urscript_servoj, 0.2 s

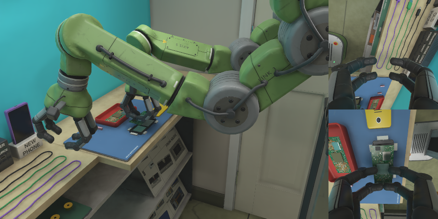R joints -24 -13 49 70 139 126 -18, 455 -14 890, 5 9 -99, -100 3 -5, 19, tips 19 -18 131, 18 17 131, -18 7 127, -18 -8 127. L joints 13 -30 64 85 137 123 -39, 476 293 977, 32 8 -95, 90 28 32, 25, tips 18 21 131, 18 -21 131, -18 -20 131, -18 21 131. Torso joints 783. Camera 13 702 1325, 40 -81 -43, -90 -43 -2
servoj([-0.4208, -0.2249, 0.8557, 1.2198, 2.4249, 2.2003, -0.3098]) # right
rq_move(216) # right
set_thumb([0.019, -0.018, 0.131]) # right
set_index([0.018, 0.017, 0.131]) # right
set_middle([-0.018, 0.007, 0.127]) # right
set_ring([-0.018, -0.008, 0.127]) # right
servoj([0.2351, -0.5297, 1.1089, 1.4819, 2.3973, 2.1445, -0.6828]) # left
rq_move(204) # left
set_thumb([0.018, 0.021, 0.131]) # left
set_index([0.018, -0.021, 0.131]) # left
set_middle([-0.018, -0.020, 0.131]) # left
set_ring([-0.018, 0.021, 0.131]) # left
set_torso([0.783])

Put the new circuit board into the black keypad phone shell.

servoj([-0.4212, -0.1818, 0.8248, 1.1563, 2.4215, 2.1989, -0.3335]) # right
rq_move(246) # right
set_thumb([0.019, -0.013, 0.128]) # right
set_index([0.018, 0.010, 0.128]) # right
set_middle([-0.018, 0.009, 0.128]) # right
set_ring([-0.018, -0.010, 0.128]) # right
servoj([0.2353, -0.5307, 1.1093, 1.4827, 2.3974, 2.1449, -0.6833]) # left
